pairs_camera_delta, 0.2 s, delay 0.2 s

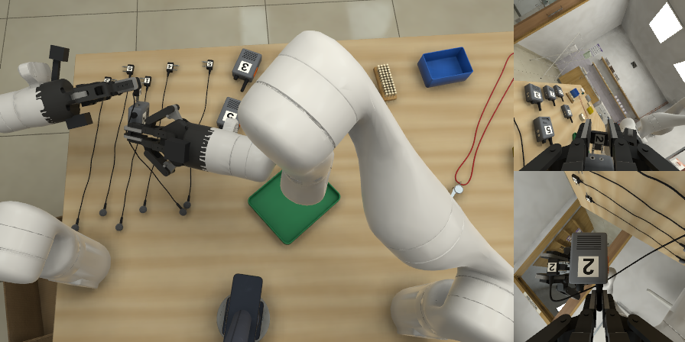R -209 -67 787, -94 -22 27, -13 94 32, 7. L -239 -155 809, 97 -22 -2, 3 21 -98, 23. Camera 922, 0 -33 -95

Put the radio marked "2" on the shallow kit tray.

R: position x=+0 y=+0 z=+0 rotation rx=+0.1 ry=+0.0 rz=+0.0 grip=-7 | L: position x=+1 y=+5 z=+1 rotation rx=-0.1 ry=+0.0 rz=+0.1 grip=-9
